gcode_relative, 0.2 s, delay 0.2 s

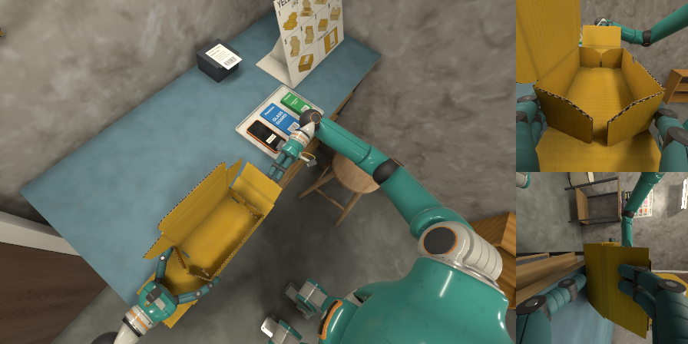R 465 -191 913, -11 96 -24, 0 25 97, 40, tips 0 -29 146, 12 28 146, -12 28 146. L 487 102 881, -2 -96 -27, -100 3 -1, 126, tips 0 71 146, 12 -76 144, -12 -76 145. Base. Camera 385 80 1552, 19 -39 -90, -78 -62 11

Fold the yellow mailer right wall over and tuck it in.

T1 G91 G1 X3.7 Y22.2 Z10.2 A0.1 B-0.4 C-2.8 S41.2
T2 G91 G1 X0.0 Y0.0 Z0.0 A0.0 B0.0 C0.0 S125.6
T2 M100 (thumb) 0.0 8.6 -2.2
T2 M100 (index) 0.0 -4.4 -2.0
T2 M100 (middle) 0.0 -9.5 -3.1
